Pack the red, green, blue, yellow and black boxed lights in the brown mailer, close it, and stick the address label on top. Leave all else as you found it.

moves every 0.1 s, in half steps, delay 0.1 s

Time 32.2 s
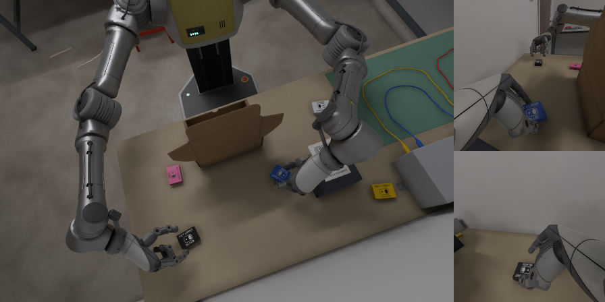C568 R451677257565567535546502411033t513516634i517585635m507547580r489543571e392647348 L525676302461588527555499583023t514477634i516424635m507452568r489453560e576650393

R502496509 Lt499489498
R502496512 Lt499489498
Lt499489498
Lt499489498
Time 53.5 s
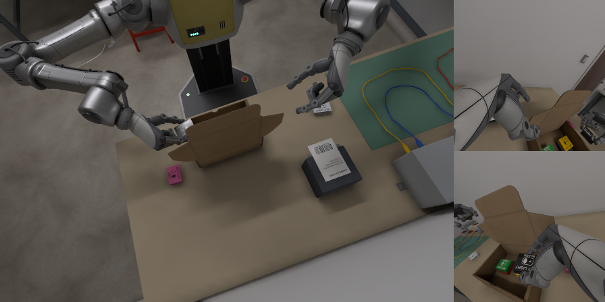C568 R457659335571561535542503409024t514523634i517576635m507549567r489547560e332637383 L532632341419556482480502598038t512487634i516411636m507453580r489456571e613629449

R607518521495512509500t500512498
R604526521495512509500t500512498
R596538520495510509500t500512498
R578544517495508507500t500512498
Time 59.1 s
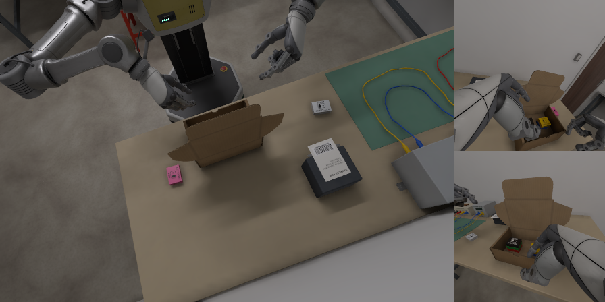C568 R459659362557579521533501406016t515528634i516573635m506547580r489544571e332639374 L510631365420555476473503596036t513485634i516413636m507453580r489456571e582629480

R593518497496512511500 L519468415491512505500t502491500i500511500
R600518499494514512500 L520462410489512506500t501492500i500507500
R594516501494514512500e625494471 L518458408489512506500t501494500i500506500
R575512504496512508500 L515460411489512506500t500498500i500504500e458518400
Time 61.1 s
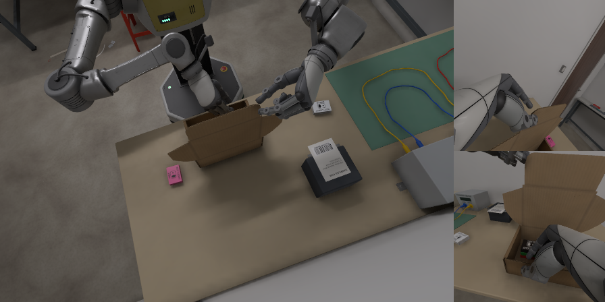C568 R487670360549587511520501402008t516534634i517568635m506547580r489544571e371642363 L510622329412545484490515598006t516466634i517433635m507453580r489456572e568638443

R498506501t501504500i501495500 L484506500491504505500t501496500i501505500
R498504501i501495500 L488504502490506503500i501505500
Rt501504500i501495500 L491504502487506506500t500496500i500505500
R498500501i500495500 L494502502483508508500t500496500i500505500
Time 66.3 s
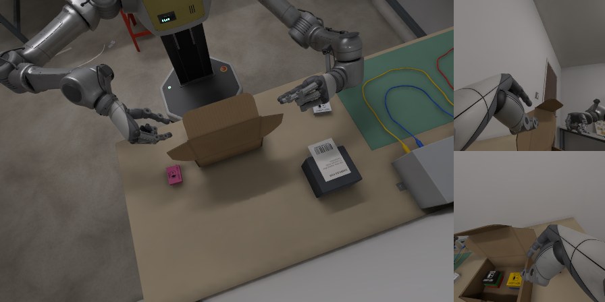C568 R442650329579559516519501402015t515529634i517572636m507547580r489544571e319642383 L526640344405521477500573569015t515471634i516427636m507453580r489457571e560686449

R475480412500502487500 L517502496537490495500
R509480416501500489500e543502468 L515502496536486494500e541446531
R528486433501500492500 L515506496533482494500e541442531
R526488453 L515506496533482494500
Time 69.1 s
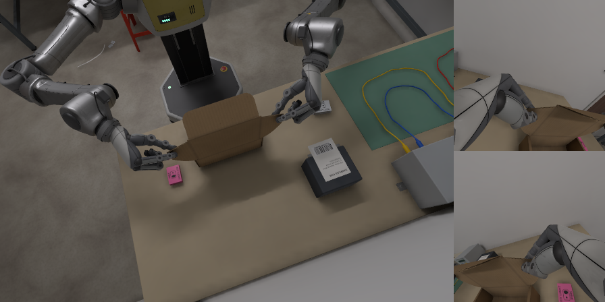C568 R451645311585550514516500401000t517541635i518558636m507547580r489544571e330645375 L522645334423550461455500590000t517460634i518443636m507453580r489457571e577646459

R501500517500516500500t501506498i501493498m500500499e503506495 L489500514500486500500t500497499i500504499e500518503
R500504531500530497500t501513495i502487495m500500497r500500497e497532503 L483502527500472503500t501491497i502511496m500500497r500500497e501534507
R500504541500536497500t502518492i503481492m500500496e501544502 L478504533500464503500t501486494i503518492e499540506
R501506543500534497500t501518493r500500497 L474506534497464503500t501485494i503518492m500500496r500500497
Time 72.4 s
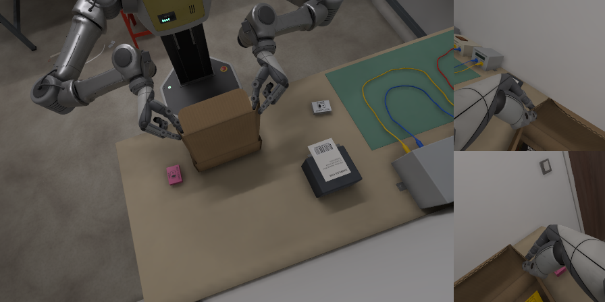C568 R454648327579548462457499410000t517543634i517563637m507548568r489546560e344658370 L509647343452548427416500554000t517459634i520441637m507452568r488453560e570660449

R483496485501480502500t500498500 L517496499502526499500t500501500i501499500
R490496498500492500500t499497500i499503500 L509496508t500502500i500497499m500500501
R495496504t499493500i500504499m500498503r500498504 L507498512t499506500i498493498m500501504r500502503
R495498504t498490501i499504499m500497505r500499506 L511500517t498510500i496490497m500501506r501503507
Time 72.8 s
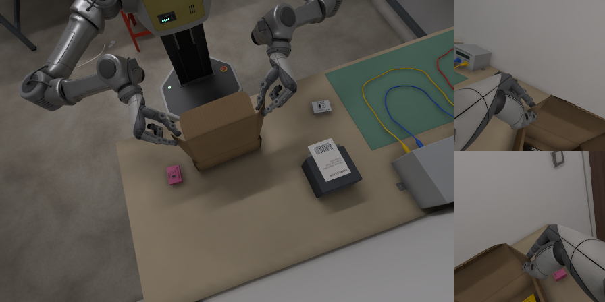C568 R451648324583550474471500404002t517540634i516568637m507548568r489546560e335656374 L512647342440550437427500569000t517460634i523436637m507452568r488453560e575657456

Rt498488501i500506499m500499507r500499507 L511502520t498512501i495491499m500500506r501503507
R498500504t499492500i500504499r500499506 L509500518t499508501i496495500m500500507r501502507
Ri500502499m500500503r500499505 L504500512t500503500i497499500m500500506
Rt500499500m500500502r500499504 L502500506m500501505r500500503
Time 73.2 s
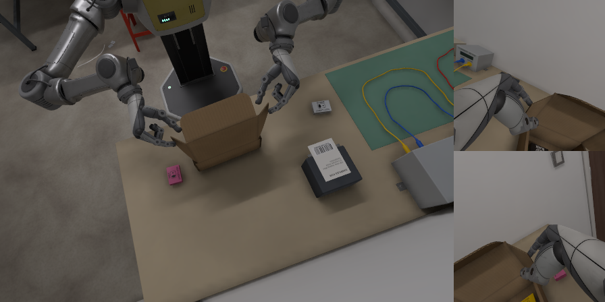C568 R450648324583550474471500404015t515529634i516573636m507547575r489544568e335656374 L515648346440550437427500569016t515472634i518427636m507453576r490457569e576657460

R498498501i500499500m500500502 Lt500499500m500500502
Rm500500502 Lm500500501
Rm500500502 Li499500500m500500501r500500501
Rm500500502
Rm499501502
R500498503 L500496503
Rm500501502
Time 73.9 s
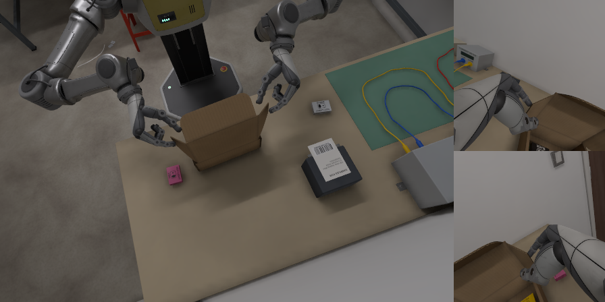C568 R450648324583550474471500404015t515528635i516573636m507546579r489544571e335656374 L515648346440550437427500569015t515471634i516427635m507453580r490457571e576657461

L500498503
Rm500500501
hold
R500494500500498500500 L500496500500498500500
R502490490 L502492496500496500500
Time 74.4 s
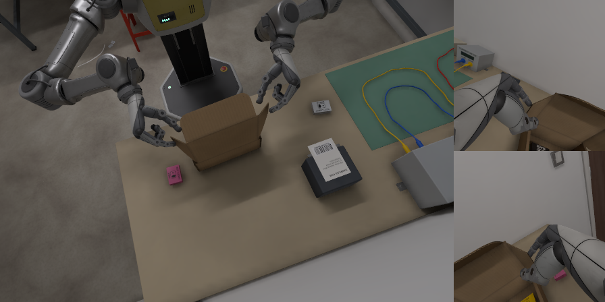C568 R450648324583550474471500404016t515528635i516573636m507547580r489544571e335656374 L515648346440550437427500569015t515471634i516427635m507453580r490457571e577657461

R505486483500496500500t501504500i500496500 L501486492500492500500t501497500i500502500
R505486481t501506500i500495500 L501486492500492500500t501495500i500504500
R505488483500498500500t501506500i500495500 L499488493500492500500t501495500
R505492491t501505500i500494500 L497494493t501495500i500504500
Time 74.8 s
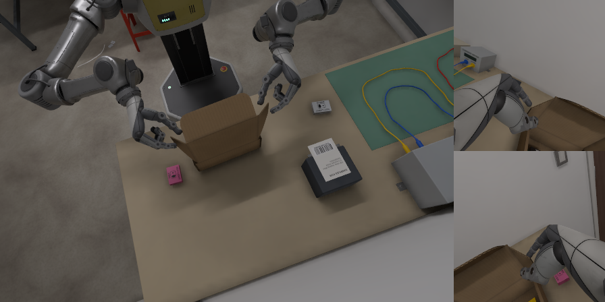C568 R451646321583550476473500404011t515531635i517570636m507547580r489544571e336655373 L515646344443550435424500566012t515469634i516428635m507453580r490457571e576656458

R506494495t501505500i501494500 L495496494t501496500i500504500
R506498498t501505500i501494500 L496498495t500496500i500504500
R504498499t501505500i501494500 L497498497t501496500i501505500
R503498500t501505500i500494500 Lt501496500i501505500
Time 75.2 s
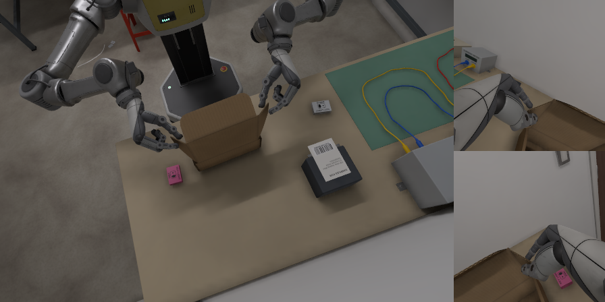C568 R452645319583550477473500404003t516537635i517564636m507547580r489544571e337655373 L515645343444550434423500564005t516464634i517432635m507453580r490457571e574656456

Rt501505500i500494500 L497496500t501496500i501505500
R501498502t501505500i500499500 Lt501496500i500505500
R502500506499504498500t500504499i501494498 L491500505499494498500t501496500i500505500
R505504516499514498500t501510496i502488495m500500497r500500498 L482506512498480501500t500496500i500505500
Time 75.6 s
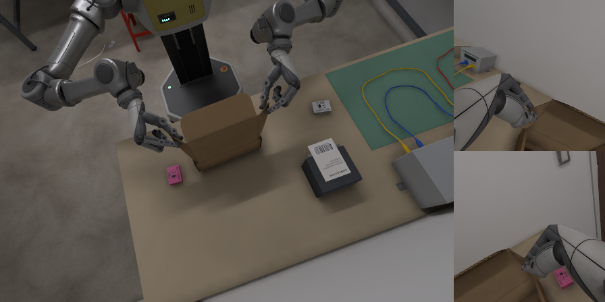C568 R453645319583550477473500404000t517542635i517559637m507547580r489544571e338655372 L515645342444550434423500564000t517459634i518439636m507453580r490457571e574656455

R507506525500522497500t501515493i503481492r500500497e533512486 L469508519497470503500t500499499i500503499e476516460
R510508528499524496500t501516493i503481492m500500496r500500497e540512486 L465508520497468503500t501492497i502509497m500500498r500500498
R514508527497524497500t501516494m500500497r500500497 L463508517496468501500t502486494i503514494m500500496r500500497
R516506526497522497500t501516494m500500497r500500497 L463506512496470501500t502483494i503516493r500500497
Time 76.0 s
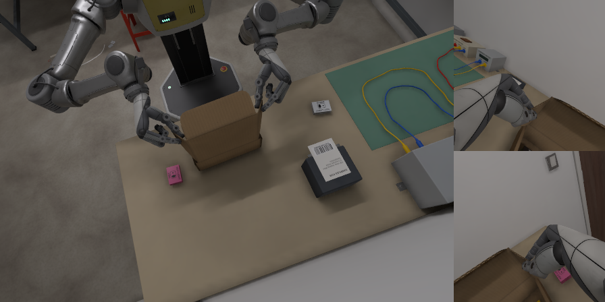C568 R454646322581548466461500408000t517543634i518558636m507547577r489544569e342657371 L511647345456548424413500550000t517457634i517441636m507453580r490457571e570658449

R519504521497522497500t501516494m500500497r500500497 L463504505496470501500t501484494m500500497r500500497
R521504516499520496500t501516494m500500497r500501497 L463502499497472503500t501485494m500500497r500500497
R524502514499520496500t501516494m500500497r500501497 L462502495498472501500t501486495i503518493m500500497r500500497
R526502513499520498500t501516494m500500497r500501497 L464502490497474500500t501486495m500500497r500500497
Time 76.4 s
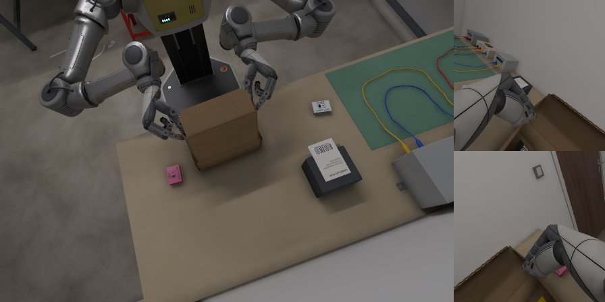C568 R456647325576546453448499415000t517543634i517559636m507547574r489544565e352659368 L506647346471546416405500532000t518456634i517439636m507453576r490457567e561661437

R524502511499514498500t501516494m500500497r500501497 L467502488497480500500t501486495m500500497r500499497e453498451
R519502508499506498500t501515494m500500497 L478502492498490501500t501486495m500500497r500499497
Rt501515495m500501497r500501498 L486500496t501486495m500500497r500499497
Rt501515495r500501499 Lt501486495m500500497
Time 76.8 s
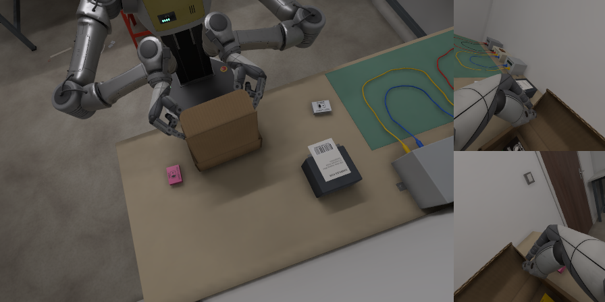C568 R459647326569544442436499423000t517543634i517561636m507547570r489545561e362660366 L501648344488544411401500514000t517456634i517437636m507453572r490456563e552661427

Rt501515495 Lt501486495m500499497r500499498
R508504509t501515495 L490504503498506501500t501486495
R504512520500494497500t501514495e493510503 L486514514496506501500t501486495r499498499
R500522531499494496500t501514495e487516506 L483524524496506501500t501487495
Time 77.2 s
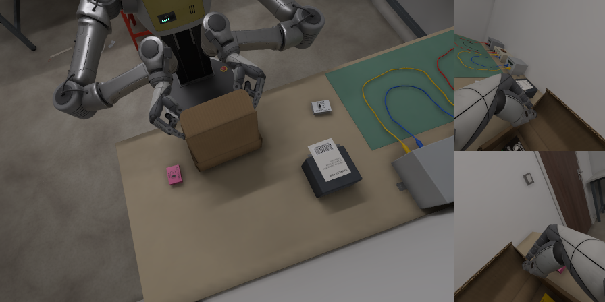C568 R459647326568544442435499424000t517543634i517561636m507548568r489546560e362661366 L501648344489544411401500513000t517456634i517437636m507452569r489455561e552661427

R496532537499492496500t501514495 L481534531496508501500t501486495
R493540536496488495500t501515494 L484542531494512502500t501486495e506558526
R492546532492482493500t501515494e459564525 L488548530490518500500t501485494e512580544
R490550526491478492500t501516494e450584537 L493552526487524500500t501485494e521588561
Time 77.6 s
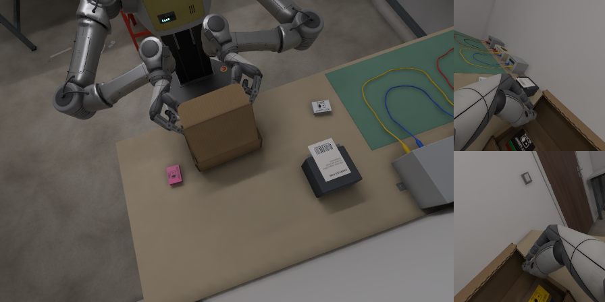C568 R456652332571540442437499422000t517542634i517561636m507548568r489546560e358665368 L499653350486540409401501516000t517457634i517437636m507452568r489453560e553668430

R489552522488474492500t501517494e441592548 L498556522486526498500t501484494e526586577
R493552516485474491500t501518494e439588555 L498556517485526497500t501483494e524582581
R494550512485476491500t501518494e448584557 L499554511483522495500t501482494e514580578
R496542511489482493500t501519493e466574550 L499546508486516496500t501482493e503570564
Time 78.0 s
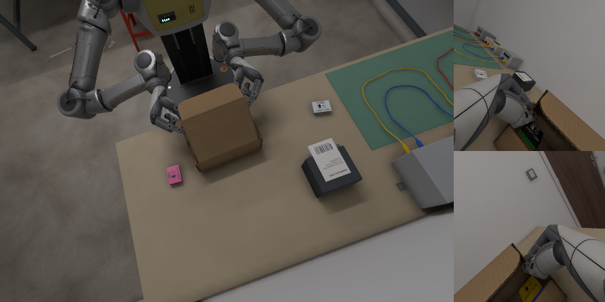C568 R454661337581531450449494414000t517540635i517561636m507548568r489546560e347682376 L498663355473531409405505529000t517459635i517437636m507452568r489453560e557685444

R499528508t502520493e485554535 L498530504493510498500t502481493e495550542
Rt502520493e499532518 Lt502481493e494526521
R503498503501496502500t502520493e506516508 L497500500503504500500t502481493
R503486500504498505500t501511496i502488496e512500496 L499488498508504501500t501489496i502511496
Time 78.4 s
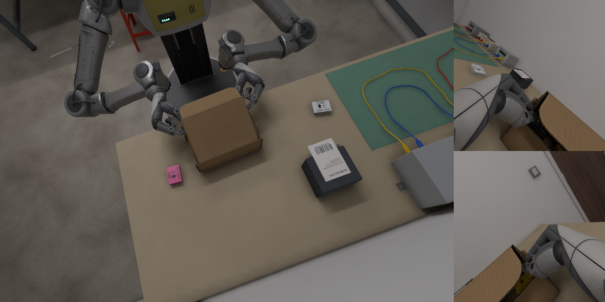C568 R453667338585526453454491412000t517539635i517561636m507548568r489546560e344693384 L499669356469526409407509534000t517460635i517438636m507452568r489453560e556695452

R505474496511498507500t500501500i500499500 L499474496514502502500t500499500i500501500
R507462492516500510500t500499500i500501500 L502462493518500503500t500501500i500499500
R507456489518500513500 L502456490522500502500
R507458489518500516500t500499500i500501500 L504456489526500500500t500501500i500499500
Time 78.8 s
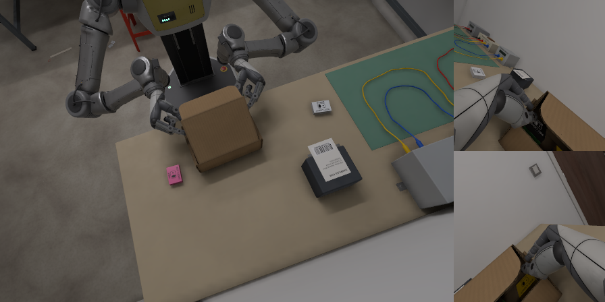C568 R453663337583532455454495411002t516537635i517563637m507548568r489546560e347690381 L499664356469532411406505535001t516462635i517436637m507452568r489453560e556691448

R505462491517502517500 L504460489524498498500e496446454
R504470492512500518500t499495499i499503499 L502470490520498496500t499505499i499496499
R503480495509498518500t499494499i499506498m500500502r500498505e512452477 L503480495519502495500t499507499i499493498m500500502r500502505
R497492503509496518500t499492499i499510497m500499508r500497507 L501490502518504493500t499509499i499490498m500501508r501503507
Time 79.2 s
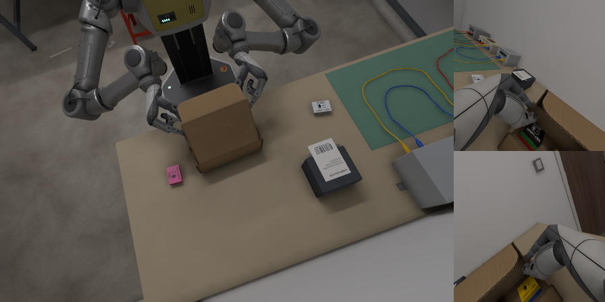C568 R454656334578546459453500411005t516536635i517565637m507548568r489546560e352680374 L500658353470546417406500534004t516463635i517434636m507452568r489453560e555681439

R493504516508496517500i499510498m500499506r500498508 L499498511517506492500t499506500i499491499m500501506r501502508
R486514527507494515500i500505500m500497506r500499506 L496508521515506493500i500497500m500500503r500501506
R480522532506494513500t500499500i500499501m500499504r500500504 L497516531513504494500i500501501m500501504
R480518526506496511500 L497516531512504496500i500503501r500501503
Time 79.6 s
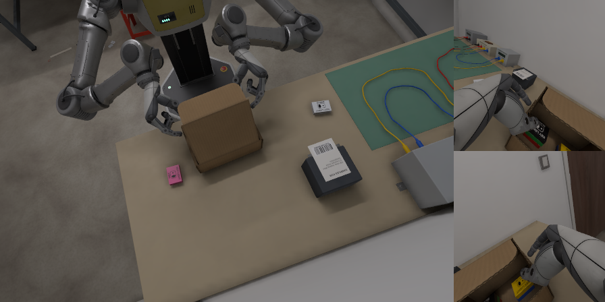C568 R453657337574557464456499410017t515529634i516576634m507547575r489543569e352674372 L500658355469557424407500538017t515471634i516424635m507453574r489456569e556677437

R490510516m500500502 L498510520m500501504
R498502507m500501502 Lm500500502r500500501
Lm500499502
hold
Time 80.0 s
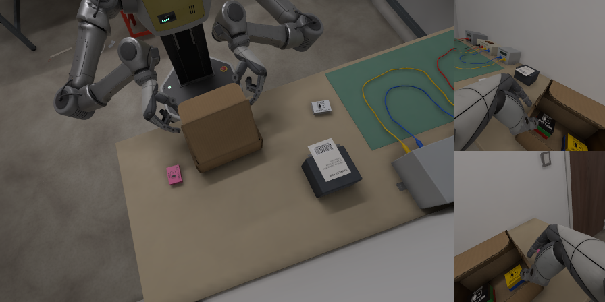C568 R450660340572561467458500409015t515528634i516573635m507546578r489543571e350674372 L499661359469562428408500539015t515472634i516427636m507454578r489457571e557678438

R499498498498496501500t500497500i500503500m500501501 L498492504497502497500t500502500i500498500
R500498490498488504500t499493500i500507500 L498480507497504490500t499506500i500494500
R499502480501480507500t499490500i500510500 L495466509495510484500t499509500i500491500e513470500
R497504471499472508500t498489500i500511500 L492454512494514477500t499508500i500492500e521454501
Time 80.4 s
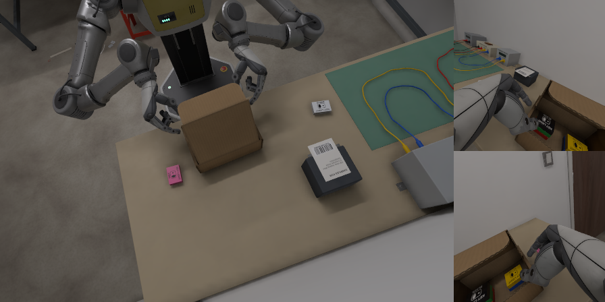C568 R450661339572562469461499408020t514526634i516576635m507547580r489543571e348674373 L499659360470562427409503540019t515474634i516425636m507453580r489457571e557676438

R495504465498464510500t499490500i500510500 L490446513492518471500
R495504463496462511500i500506500e449474513 L489440512492518468500
R497504461496462511500 L486440508492518468500
R500506462496460511500 L484442505492518468500
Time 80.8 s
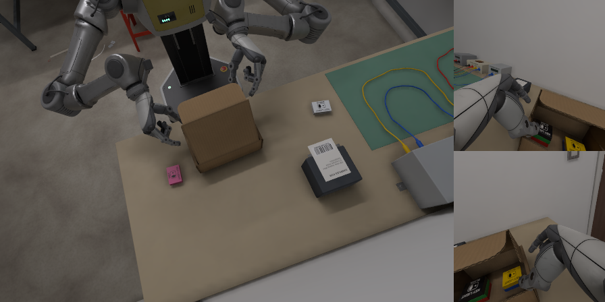C568 R450662334572567483480497402037t513514634i516588635m507547580r489543571e339670375 L498650361473563427415520548030t513481634i516417636m507453580r489457571e561666438

R500506462495460509500 L481442502492518465500
R501506463495460509500 L475442497492516465500e500442487
R502506465493462508500 L468442490492514465500e492436481
R504506463493462508500 L461446480494512464500
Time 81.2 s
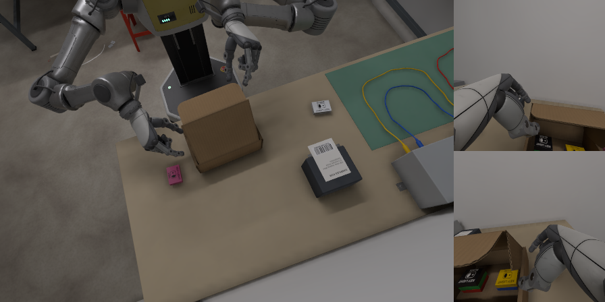C568 R450664327569572500508493401040t512513634i516589635m507547580r489543571e334664376 L495639362480565427429541557030t513482634i516417636m507453580r489457571e562655436

R508508462493462508500 L455454472497512464500
R511510463493460508500 L450462466497512464500
R514510463493460508500 L446472461498514466500
R515512465493462508500 L445480460499518467500e471460474
